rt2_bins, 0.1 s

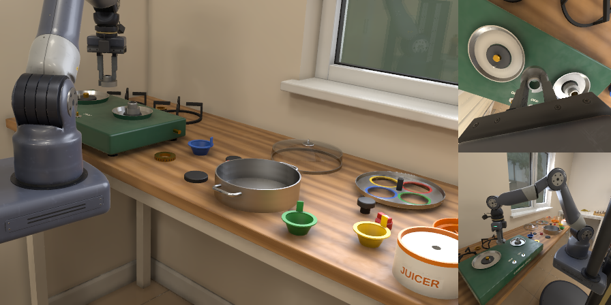R 432 386 1016, 0 -1 -100, 74 -67 0, 28. Base. Camera -404 -1068 1350, 65 69 -33, 74 -67 5

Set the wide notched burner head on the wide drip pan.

0 127 147 128 128 128 131 218 128 128 128
